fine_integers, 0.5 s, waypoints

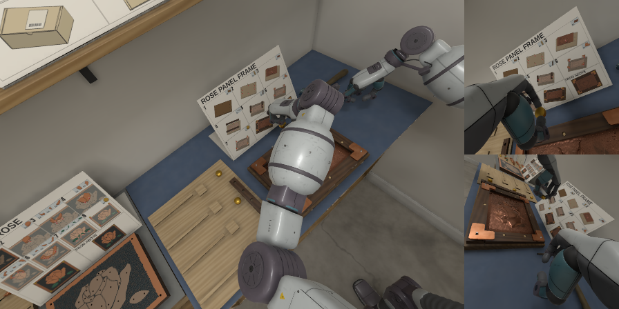R 682 -345 905, 0 0 -100, 53 85 0, 11, tips 24 36 133, 26 81 135, 8 54 93. L 741 -11 948, 4 2 -100, -95 -32 -5, 9, tips 24 -38 133, 27 -79 135, 9 -55 79. Base. Camera 341 328 1607, 52 -16 -84, -52 -84 -16
68161,-34543,90506,8607,30179,43,1130,2402,3575,13321,2585,8085,13506,847,5405,9298,74060,-1118,94804,-25219,18023,-306,886,2400,-3770,13275,2657,-7889,13478,883,-5503,7920,0,0,0

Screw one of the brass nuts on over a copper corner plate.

68151,-34549,90489,8609,30182,70,1140,2369,3538,13346,2571,8088,13509,847,5410,9314,75138,-14874,91103,-23750,19914,-494,0,2454,-4334,13111,2739,-7349,13281,892,-5457,7939,-17,-10,0
